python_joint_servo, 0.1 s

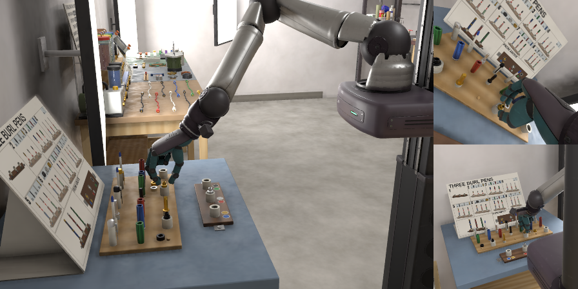R joints 41 75 52 103 39 -39 -88, 611 1 54, 10 -7 -99, 99 8 9, 18, tips 15 30 124, 24 63 125, 6 64 125, -10 40 66, -21 39 60. Torso joints 819. Base. Camera 542 1093 514, -6 -95 -32, -100 7 -1
arm.servo_j([0.720, 1.311, 0.908, 1.789, 0.680, -0.681, -1.534])
arm.gripper.move(0.018)
arm.move_thumb(0.015, 0.030, 0.124)
arm.move_index(0.024, 0.063, 0.125)
arm.move_middle(0.006, 0.064, 0.125)
arm.move_ring(-0.010, 0.040, 0.066)
arm.move_little(-0.021, 0.039, 0.060)
torso.move(0.819)
base.move(0.000, 0.000, 0.000)

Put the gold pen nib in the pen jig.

arm.servo_j([0.719, 1.328, 0.903, 1.783, 0.657, -0.685, -1.524])
arm.gripper.move(0.019)
arm.move_ring(-0.010, 0.039, 0.066)
